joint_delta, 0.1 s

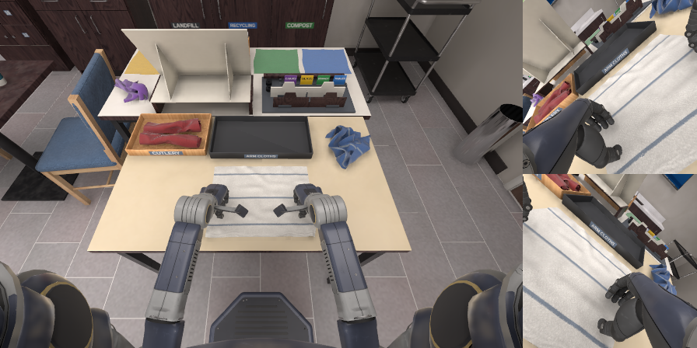R joints 33 -9 -42 104 -9 -61 5, 424 -125 34, -1 0 -100, 100 7 -1, 38, tips 15 21 125, 21 74 126, 4 74 126, -13 74 122, -28 76 110. L joints 31 -9 -40 104 -8 -61 4, 422 125 34, -2 0 -100, -100 8 2, 38, tips 15 -20 124, 21 -73 125, 4 -73 125, -13 -74 122, -27 -76 109. Torso joints 708. Base. Head 0 56. Camera 103 0 707, 56 0 -83, 0 -100 0

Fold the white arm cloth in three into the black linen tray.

R500493507478499528497499t500500500m500500500r500500500l500500500 L500492506478498529497501t500501500i500500500r500500500l500500500 B500500500
